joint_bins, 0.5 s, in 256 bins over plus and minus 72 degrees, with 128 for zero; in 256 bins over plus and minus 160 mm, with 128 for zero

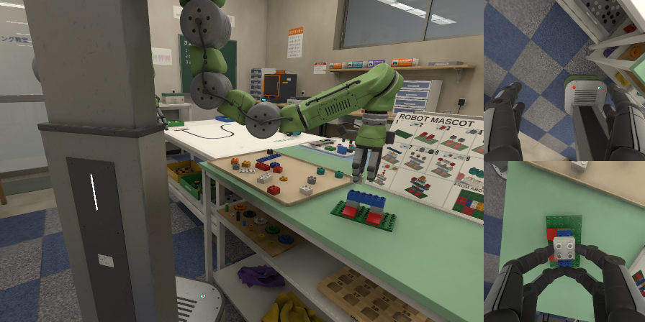R joints 87 4 48 65 111 159 44, 105 -652 118, 0 0 -100, 94 -35 0, 25, tips 18 -20 146, 18 21 146, -18 5 140, -18 -5 141. L joints 6 -45 92 69 69 -159 153, 396 229 157, 0 0 -100, 0 -100 0, 126, tips 18 74 147, 18 -74 147, -18 -74 147, -18 74 147. Torso joints 664. Base. Camera -630 -495 369, 92 25 -30, 27 -96 1

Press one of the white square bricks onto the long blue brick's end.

128 129 119 131 141 113 142 21 128 128 128 128 128 128 128 128 128 128 128 128 128 128 129 128 128 128 128 255 128 128 128 128 128 128 128 128 128 128 128 128 127 128 128 128
